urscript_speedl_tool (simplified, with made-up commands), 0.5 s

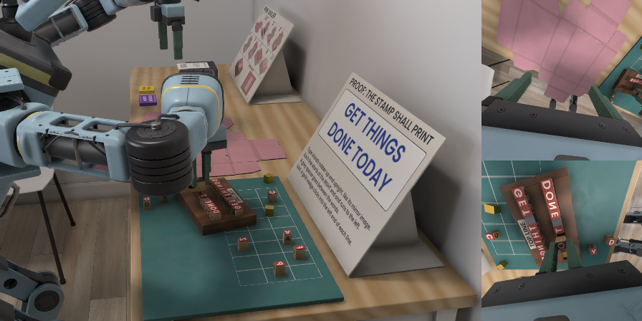R -86 541 1091, 0 100 1, -92 1 -39, 17. L -182 347 1466, 0 100 0, 42 0 -91, 110. Base. Camera 620, 0 41 91, 100 -1 0

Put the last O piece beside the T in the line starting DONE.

right: speedl(in_tool([0.004, -0.002, 0.057, 0.02, 0.00, 0.00]), a=5)
right: rq_move(222)
left: speedl(in_tool([0.000, 0.000, 0.000, 0.00, 0.00, 0.00]), a=5)
left: rq_move(0)
set_base([0.000, 0.000, 0.000])
